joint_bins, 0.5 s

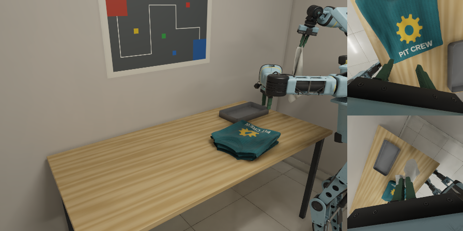R joints 139 20 -92 76 -66 102 106, 464 -96 562, 20 1 -98, -72 -68 -15, 6. L joints 101 58 -92 113 90 -89 -64, 414 283 239, -1 0 -100, 88 -48 -1, 60. Torso joints 509. Base. Camera -445 1558 779, 76 -52 -39, -57 -82 -2

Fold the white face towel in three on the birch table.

128 128 128 128 128 128 128 16 128 127 128 128 128 128 128 139 128 127 157 128
